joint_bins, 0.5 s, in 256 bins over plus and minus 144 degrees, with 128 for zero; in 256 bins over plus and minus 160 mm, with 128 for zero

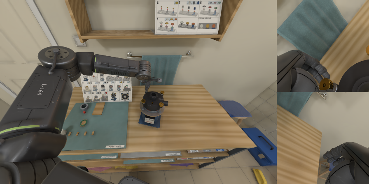R joints 28 105 -4 120 96 -71 29, 419 -385 383, 0 0 -100, 100 0 0, 81, tips 13 -10 103, 18 89 104, 3 90 105, -11 90 102, -24 88 86. L joints 109 34 -112 101 66 -66 80, 584 113 238, 0 0 -100, -100 -8 0, 17, tips 13 -24 104, 20 -53 105, 5 -55 105, -9 -36 47, -18 -35 43. Torso joints 720. Base. Head 18 42. Camera 133 24 617, 71 23 -67, 31 -95 0

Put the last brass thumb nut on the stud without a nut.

128 128 128 128 128 128 128 255 128 128 128 128 128 128 128 128 128 128 128 128 128 128 128 128 128 128 128 127 128 128 7 128 128 128 128 128 128 128 128 128 128 128 128 128 128 128 128 128 128 128 128 128
